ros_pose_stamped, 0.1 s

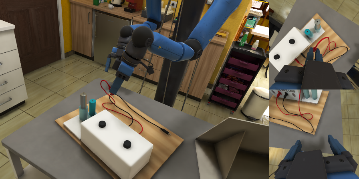R 370 -183 105, 61 18 -78, 28 -96 0, 94. L 607 -41 182, 27 -24 -93, -89 -43 -14, 10. Base. Camera 1124 272 595, -76 -34 -55, -49 86 15
right_pose: {position: {x: 0.3697, y: -0.1832, z: 0.1050}, orientation: {x: -0.933, y: -0.131, z: -0.331, w: 0.048}}
right_gripper: {position: 0.0940}
left_pose: {position: {x: 0.6073, y: -0.0407, z: 0.1821}, orientation: {x: 0.826, y: -0.532, z: 0.183, w: 0.030}}
left_gripper: {position: 0.0099}
base: {forward: 0.0000, left: 0.0000, turn_left: 0.000}

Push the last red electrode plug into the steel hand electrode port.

right_pose: {position: {x: 0.3698, y: -0.1834, z: 0.1049}, orientation: {x: -0.933, y: -0.131, z: -0.331, w: 0.048}}
left_pose: {position: {x: 0.6163, y: -0.0744, z: 0.1930}, orientation: {x: 0.834, y: -0.493, z: 0.236, w: 0.072}}
left_gripper: {position: 0.0000}
